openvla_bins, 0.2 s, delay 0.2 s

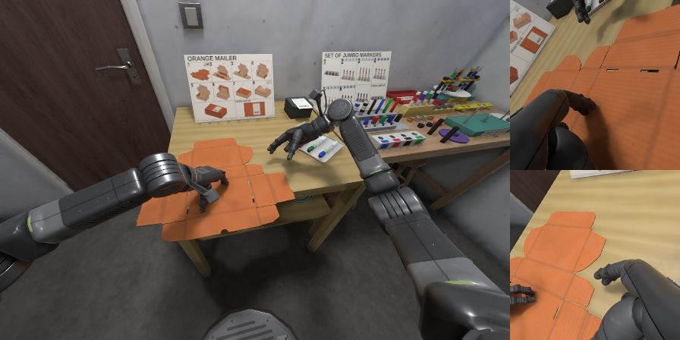R 87 -59 591, -63 78 -4, -42 -29 86, 96, tips 15 -12 123, 24 106 124, 6 107 126, -10 40 66, -22 39 60. L -131 80 545, -4 67 74, -46 64 -61, 96, tips 15 12 123, 24 -106 124, 6 -106 125, -10 -40 67, -22 -39 60. Base. Head -12 36. Camera 1266, 3 -70 -72

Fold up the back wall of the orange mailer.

122 124 133 79 145 136 255 128 128 128 128 128 128 128 128 128 128 128 128 128 128 128 129 128 125 152 124 133 255 128 128 128 128 128 128 128 128 128 128 128 128 128 128 128 128 128 128 128 128
